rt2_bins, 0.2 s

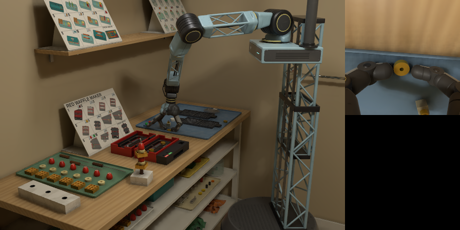R 636 -115 14, 7 -3 -100, 91 -42 7, 28, tips 0 -27 158, 30 125 157, 0 24 160, -30 125 157. Camera 612 2224 825, 0 -96 -29, -100 0 0

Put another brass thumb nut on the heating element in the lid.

0 128 128 128 128 128 128 220 128 130 128 128 128 128 128 126 128 128 128 128
